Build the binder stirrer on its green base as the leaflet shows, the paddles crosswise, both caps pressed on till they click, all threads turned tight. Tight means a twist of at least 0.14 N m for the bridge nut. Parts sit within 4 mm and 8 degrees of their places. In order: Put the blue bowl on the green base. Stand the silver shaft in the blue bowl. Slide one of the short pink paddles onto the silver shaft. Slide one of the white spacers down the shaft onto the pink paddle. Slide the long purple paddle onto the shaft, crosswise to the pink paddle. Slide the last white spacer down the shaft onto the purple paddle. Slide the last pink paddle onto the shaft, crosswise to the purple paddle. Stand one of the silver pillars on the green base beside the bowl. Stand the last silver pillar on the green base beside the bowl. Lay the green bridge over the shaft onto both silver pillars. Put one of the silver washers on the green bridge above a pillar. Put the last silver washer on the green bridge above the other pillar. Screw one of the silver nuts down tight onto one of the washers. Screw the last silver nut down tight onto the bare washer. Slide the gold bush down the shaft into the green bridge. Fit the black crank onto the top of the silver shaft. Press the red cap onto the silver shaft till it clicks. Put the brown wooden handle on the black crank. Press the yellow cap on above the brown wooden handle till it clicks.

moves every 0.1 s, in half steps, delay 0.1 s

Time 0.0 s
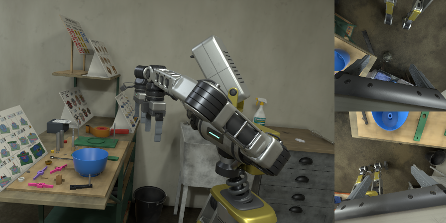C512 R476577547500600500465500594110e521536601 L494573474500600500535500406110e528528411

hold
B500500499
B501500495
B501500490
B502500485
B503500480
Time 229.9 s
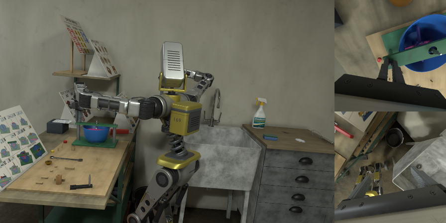C512 R505577728500600500556500583110e575536723 L372613644500600500582500443012e404565579

L499500497500606500500
L499500497500606500500
L498500499499606502500
L498500499499606502500
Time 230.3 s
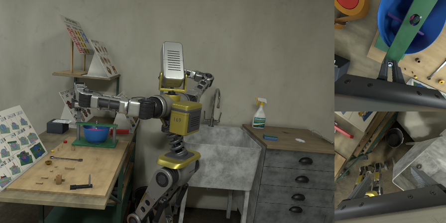C512 R505577728500600500556500583110e575536723 L372613644500600501518501402012e404564579

L498500499500584500500
L498500499500544500500
hold
hold
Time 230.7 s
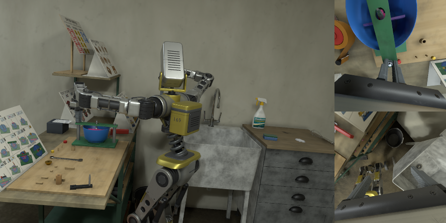C512 R505577728500600500556500583110e575536723 L372613643500600501462501407012e404564579

L498500499499502502512
hold
hold
hold
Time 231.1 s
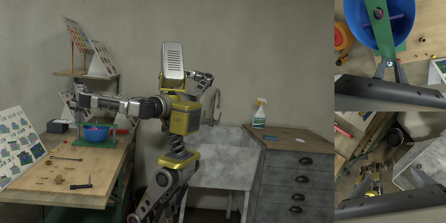C512 R505577728500600500556500583110e575536723 L372613643500600500461500408024e404564579

hold
hold
L502480501
L499462497
L499464477500494500500
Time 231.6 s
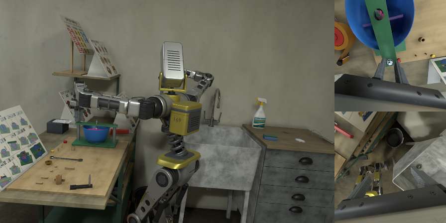C512 R504577728500600500556500583110e575536723 L372610643499600500461500408024e404564579

L497478452501490498505
L496498422501484498500
L495514402500480500503
L495526390498478499500
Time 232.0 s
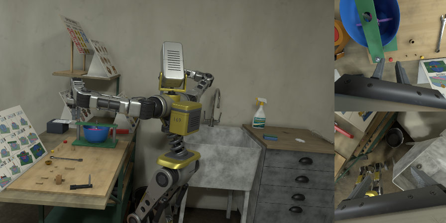C512 R505577728500600500556500583110e575536723 L371607631499600501469500405032e404562570

L494530389498478499503
L494534389500478500500
L494536389500478500503
L494538389498478499500
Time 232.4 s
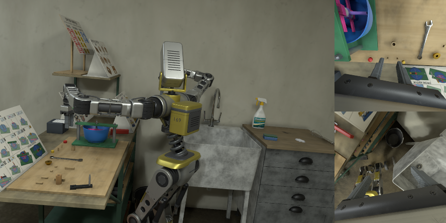C512 R505577728500600500556500583110e575536723 L370613607499600500485500401038e408566549

L494540389498478499503
L494540392501478498500
L494542392501478498503
L494544392500478500500
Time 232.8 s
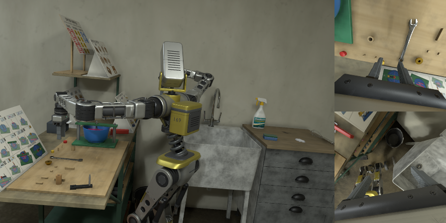C512 R505577728500600500556500583110e575536723 L368622583500600501502501400044e417569532

L493544393498478499500
L495544402498480499500
L496542415500484500503
L495536436499488502500
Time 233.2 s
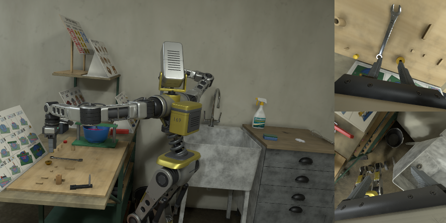C512 R505577728500600500556500583110e575536723 L367632561501600500517500402047e425570522

L498528460499492502500
L501516481
L499504494
hold
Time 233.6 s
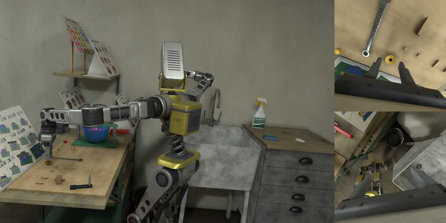C512 R505577728500600500556500583110e575536723 L366637553500600500522500402047e428571519

hold
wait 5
L501512498
L501526498
L499530497
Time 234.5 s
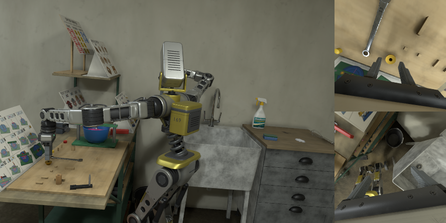C512 R505577728500600500556500583110e575536723 L366637553500600500522500402047e428571519

L498522499
L500512500
hold
hold
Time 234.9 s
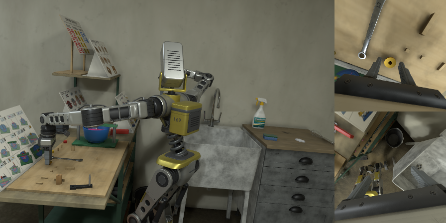C512 R505577728500600500556500583110e575536723 L366642553500600500522500402047e428571519

L500500500500500500460
L500500500500500500460
L500500500500500500462
hold
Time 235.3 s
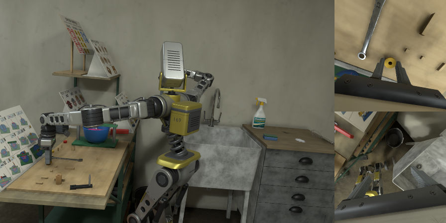C512 R505577728500600500556500583110e575536723 L366642553500600500522500402030e428571519

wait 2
L502482504
L505460511
L508438530
L516426550
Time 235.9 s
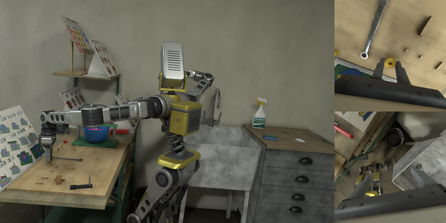C512 R505577728500600500556500583110e575536723 L367638554500600500522500402030e428571519

L525424573
L530430586
Re500502500 L534440596e471488528
L534448599
